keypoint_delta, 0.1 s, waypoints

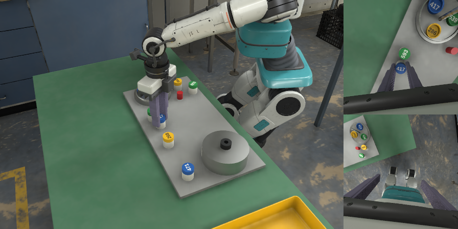R 120 338 1193, 0 100 0, 7 0 100, 128. L -46 621 736, 1 100 0, 53 0 85, 31. Camera 664, -1 63 77, 100 2 0

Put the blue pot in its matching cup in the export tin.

R499500500 L500441500498500496502500504
